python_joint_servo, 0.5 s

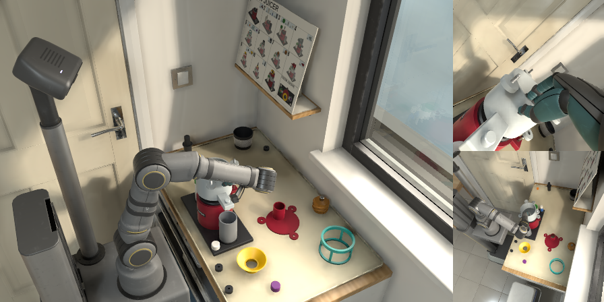R joints 0 9 -12 105 56 97 -123, 379 97 230, -8 39 -92, -18 90 40, 0, tips 13 36 104, 18 44 105, 4 45 105. Torso joints 494. Base. Camera -56 -840 1177, 34 71 -62, 90 -43 0
arm.servo_j([0.000, 0.164, -0.204, 1.839, 0.969, 1.687, -2.150])
arm.gripper.move(0.000)
arm.move_thumb(0.013, 0.036, 0.104)
arm.move_index(0.018, 0.044, 0.105)
arm.move_middle(0.004, 0.045, 0.105)
torso.move(0.494)
base.move(0.000, 0.000, 0.000)

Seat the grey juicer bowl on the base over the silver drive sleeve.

arm.servo_j([0.007, 0.208, -0.201, 1.876, 0.970, 1.654, -2.227])
arm.move_thumb(0.020, 0.072, 0.079)
arm.move_index(0.015, 0.018, 0.087)
arm.move_middle(0.005, 0.025, 0.090)
